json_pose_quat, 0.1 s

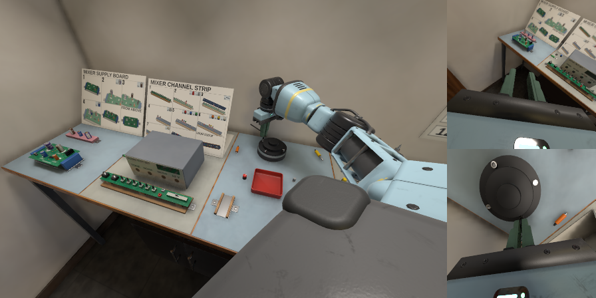R 530 -608 86, 0 -1 -100, 12 99 -1, 4. L 551 350 263, 85 -34 -41, -37 -93 0, 25. Base. Head -40 40. Camera 154 -55 533, 59 -49 -64, -64 -76 0
{"right": {"position": [0.530, -0.608, 0.086], "rotation": [0.001, -0.061, -0.998, 0.004], "gripper": 0.004}, "left": {"position": [0.551, 0.350, 0.263], "rotation": [0.100, 0.825, -0.160, 0.532], "gripper": 0.025}, "base": [0.000, 0.000, 0.000], "head": [-0.700, 0.696]}

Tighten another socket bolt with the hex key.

{"right": {"position": [0.530, -0.607, 0.086], "rotation": [0.003, 0.174, -0.985, 0.001], "gripper": 0.000}, "head": [-0.697, 0.697]}
